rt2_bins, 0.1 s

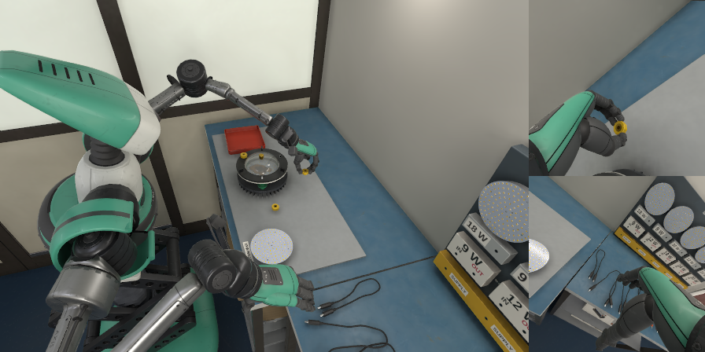R 387 -391 1017, 0 0 -100, 100 0 0, 96, tips 15 -12 123, 21 106 124, 4 106 125, -13 107 122, -28 104 102. L 654 105 880, 0 1 -100, -100 1 0, 18, tips 14 -31 124, 24 -63 125, 6 -64 125, -10 -43 56, -22 -41 51. Base. Camera 296 -664 1605, 19 72 -67, 96 -27 -1

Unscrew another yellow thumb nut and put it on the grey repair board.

0 128 128 128 128 128 128 0 128 128 128 128 128 128 128 128 128 128 128 128 128 128 128 128 128 124 128 128 128 247 128 128 128 128 128 128 128 128 128 128 128 128 128 128 128 128 128 128
